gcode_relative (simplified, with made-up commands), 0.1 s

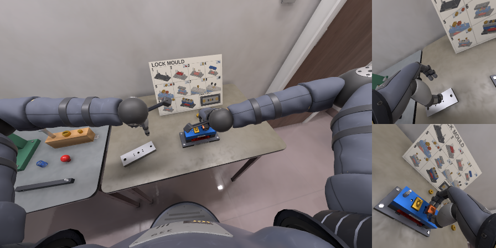R 492 -122 101, 14 -13 -98, 98 17 11, 21, tips 15 28 124, 24 64 125, 6 64 126, -10 42 56, -22 42 51. L 461 148 144, 0 0 -100, -88 -48 0, 47, tips 15 -16 124, 24 -77 126, 7 -78 126, -10 -40 66, -22 -39 60. Camera 127 -6 566, 63 -5 -77, -7 -100 0

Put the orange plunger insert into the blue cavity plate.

T1 G91 G1 X0.0 Y0.0 Z0.0 A0.0 B0.0 C0.0 S6.0
T2 G91 G1 X0.0 Y0.0 Z0.0 A0.0 B0.0 C0.0 S46.4
